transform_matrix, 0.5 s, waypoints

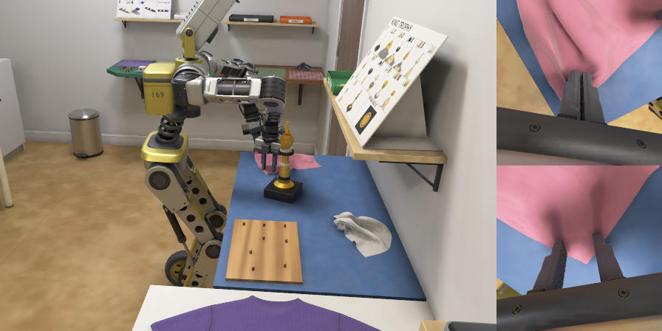R 354 -79 15, 0 0 -100, 87 -49 0, 33. L 325 69 40, 24 -24 -94, -70 -72 1, 1. Base. Camera 204 -1715 751, 4 91 -41, 100 -3 2
right matrix: 0.485 0.874 -0.004 0.354 0.874 -0.485 -0.002 -0.079 -0.003 -0.003 -1.000 0.015; gripper: 0.033
left matrix: 0.676 -0.696 0.241 0.325 -0.653 -0.718 -0.241 0.069 0.341 0.006 -0.940 0.040; gripper: 0.001
base: 0.000 0.000 0.000

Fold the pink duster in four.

right matrix: 0.485 0.874 -0.005 0.354 0.874 -0.485 -0.003 -0.079 -0.005 -0.003 -1.000 0.011; gripper: 0.027
left matrix: 0.677 -0.696 0.242 0.325 -0.652 -0.718 -0.241 0.069 0.341 0.006 -0.940 0.040; gripper: 0.000
base: 0.000 0.000 0.001
